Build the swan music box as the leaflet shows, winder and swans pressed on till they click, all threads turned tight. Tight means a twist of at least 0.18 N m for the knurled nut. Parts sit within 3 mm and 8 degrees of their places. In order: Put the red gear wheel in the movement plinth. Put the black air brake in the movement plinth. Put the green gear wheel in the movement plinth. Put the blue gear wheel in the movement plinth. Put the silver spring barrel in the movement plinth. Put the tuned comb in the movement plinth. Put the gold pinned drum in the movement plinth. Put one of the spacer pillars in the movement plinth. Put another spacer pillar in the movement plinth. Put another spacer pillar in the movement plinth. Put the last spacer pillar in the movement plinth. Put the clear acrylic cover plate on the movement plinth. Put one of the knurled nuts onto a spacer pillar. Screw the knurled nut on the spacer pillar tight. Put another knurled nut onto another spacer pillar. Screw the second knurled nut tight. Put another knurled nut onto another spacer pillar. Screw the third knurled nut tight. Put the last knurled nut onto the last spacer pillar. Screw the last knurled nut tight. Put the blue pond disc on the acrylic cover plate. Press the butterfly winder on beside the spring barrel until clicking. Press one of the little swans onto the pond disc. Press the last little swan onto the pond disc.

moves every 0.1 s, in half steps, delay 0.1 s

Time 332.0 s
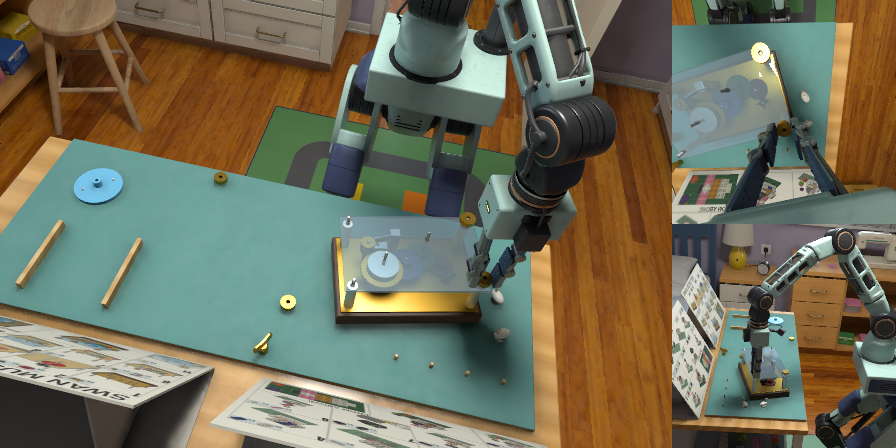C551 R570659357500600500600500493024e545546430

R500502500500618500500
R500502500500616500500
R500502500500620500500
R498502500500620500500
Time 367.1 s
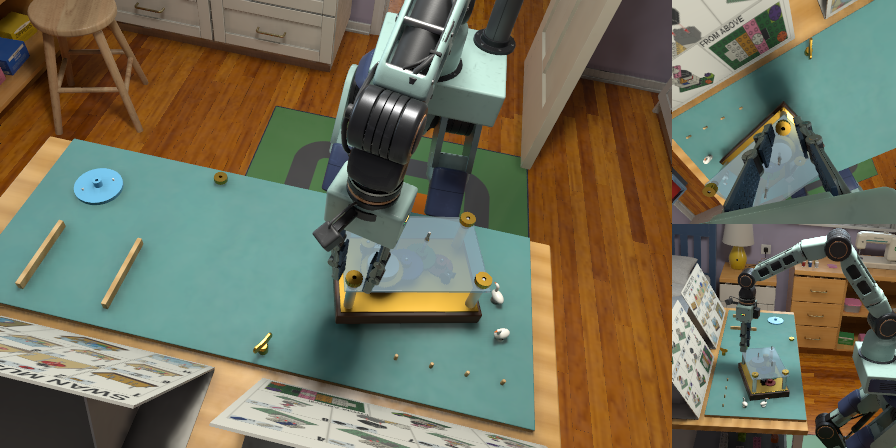C551 R521659355500600500409500542036e551547427

R500500500500384500500e479500507
R500500500500384500500
R502500500500382500500
R500500498500386500500
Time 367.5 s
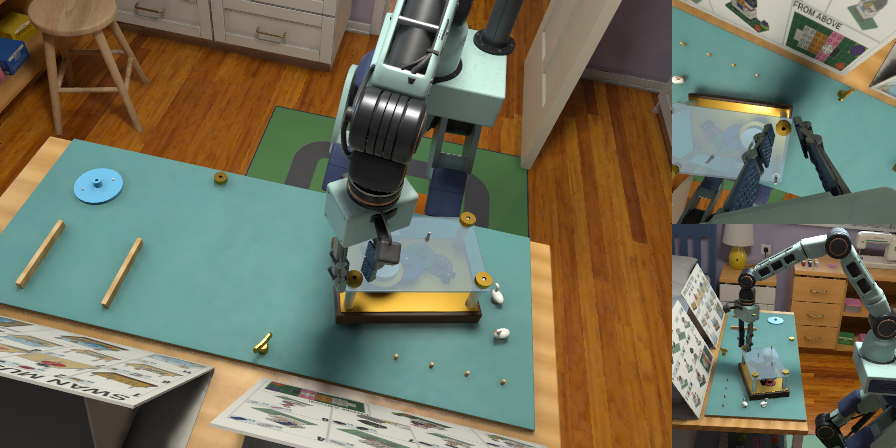C551 R521659355499600500415500447036e546547428

R500500500502384500500
R500500500502384500500
R500500500500386498500
R500500500500384498500
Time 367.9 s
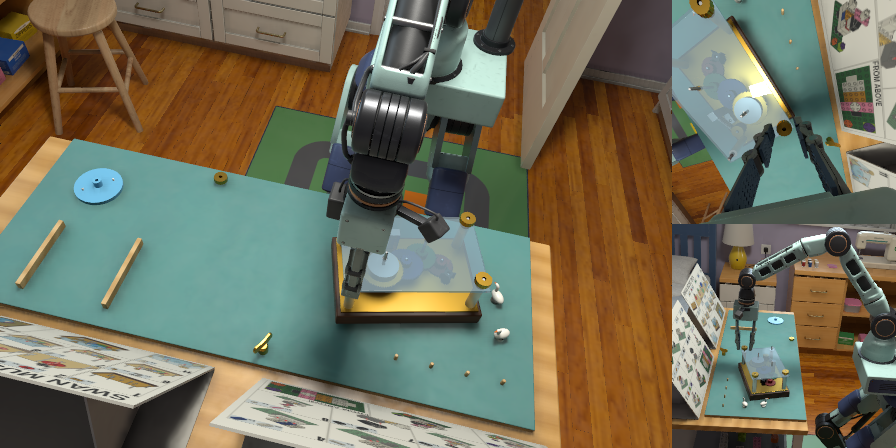C551 R521659355499600501487501401036e539547430

R502500500500386500500
R502500500500382500500
R500500502500384500500
R499500502500394500464
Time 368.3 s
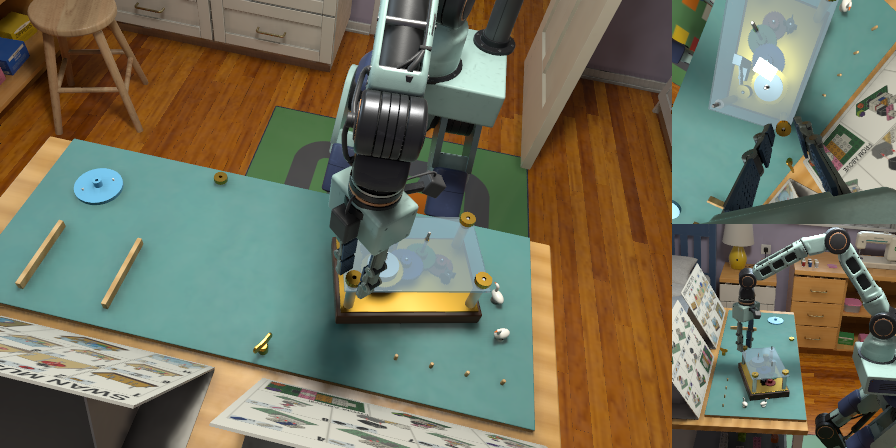C551 R521659355500600501568501427036e533548432

R500500500500434500500
R500500500500480500500
R500500500500502500500
hold
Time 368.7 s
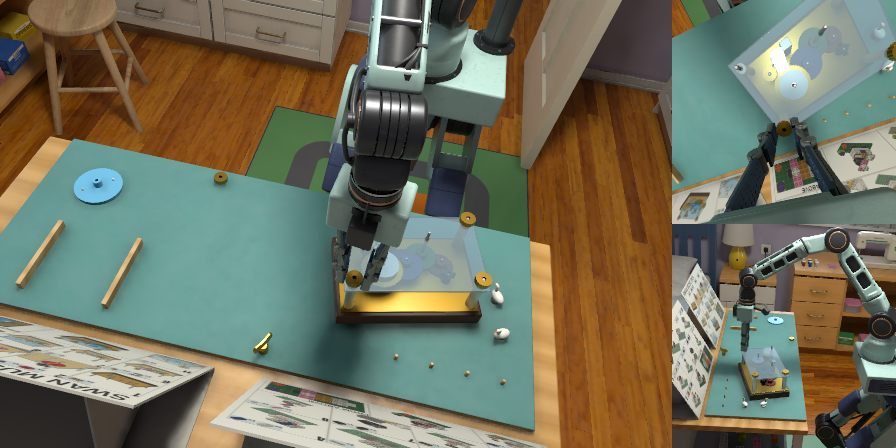C551 R521659355499600500595501469025e529549433

hold
hold
hold
R500500500500550500500
R500500500500600500500
